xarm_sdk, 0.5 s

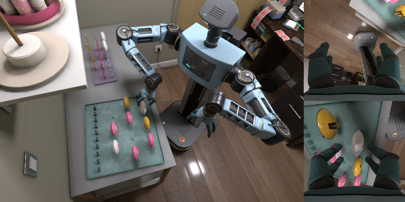R 390 -138 148, 22 -14 -97, -81 52 -26, 56, tips 19 -36 131, 19 37 131, -19 36 131, -19 -36 131. L 345 223 320, 0 0 -100, 0 -100 0, 112, tips 19 66 131, 19 -66 131, -19 -66 131, -19 66 131. Base. Camera 802 298 1157, -38 -35 -86, -71 70 3
right.set_servo_cartesian([389.9, -138.3, 148.2, -165.1, -0.1, -122.7])
right.set_gripper_position(428)
right.move_thumb(18.9, -35.9, 130.6)
right.move_index(18.6, 36.5, 130.8)
right.move_middle(-18.6, 36.4, 130.8)
right.move_ring(-18.6, -36.1, 131.0)
left.set_servo_cartesian([344.9, 223.3, 319.7, 179.9, 0.1, 0.0])
left.set_gripper_position(850)
left.move_thumb(18.6, 66.1, 131.0)
left.move_index(18.6, -66.1, 131.0)
left.move_middle(-18.6, -66.1, 131.0)
left.move_ring(-18.6, 66.1, 131.0)
base.move(0.0, 0.0, 0.0)

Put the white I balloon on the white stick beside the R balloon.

right.set_servo_cartesian([391.3, -139.7, 119.6, -165.1, -0.1, -122.7])
right.set_gripper_position(431)
right.move_thumb(18.9, -36.1, 130.6)
right.move_index(18.6, 36.9, 130.8)
right.move_middle(-18.6, 36.7, 130.8)
right.move_ring(-18.6, -36.5, 131.1)
left.set_servo_cartesian([344.9, 223.1, 319.8, 180.0, 0.1, 0.0])
base.move(0.0, 0.1, 0.0)
